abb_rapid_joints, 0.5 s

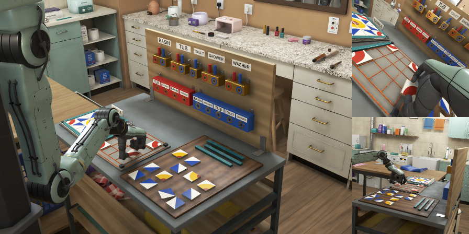R joints -8 -7 110 -10 -66 18, 541 51 43, 4 2 -100, 99 -15 3, 25, tips 22 25 129, 22 86 131, 8 53 76, -13 51 68. Torso joints 767. Base. Camera -563 -786 893, 78 44 -45, 48 -88 -4
MoveAbsJ [-7.8,-6.6,110.4,-9.6,-66.1,17.6], vmax, fine, tool0;
g_MoveTo 25.3;
Set_thumb [22.2,25.4,129.1];
Set_index [22.2,86.2,130.9];
Set_middle [8.0,53.5,75.7];
Set_ring [-13.4,50.7,67.8];
Set_torso [767.2];
Set_base [0.0,0.0,0.0];

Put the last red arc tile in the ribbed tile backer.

MoveAbsJ [-18.4,-5.9,107.1,-22.4,-69.5,39.9], vmax, fine, tool0;
g_MoveTo 9.7;
Set_thumb [22.2,33.4,126.4];
Set_index [23.3,76.1,127.6];
Set_middle [8.0,53.5,75.6];
Set_ring [-13.4,50.8,67.7];
